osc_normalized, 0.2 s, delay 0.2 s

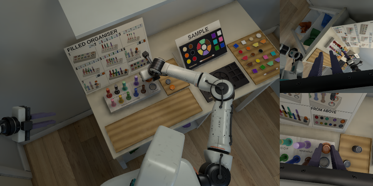R 625 -201 63, 30 5 -95, 14 -99 0, 29. L 478 291 261, 21 -62 -76, 80 -34 50, 23. Base. Camera 67 22 1284, 36 -11 -92, -31 -95 -1

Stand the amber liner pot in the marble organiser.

[0.000, 0.000, -0.006, 0.000, 0.000, 0.000, 0.32, 0.000, 0.000, 0.000, 0.000, 0.000, 0.000, 0.65, 0.000, 0.000, 0.000]
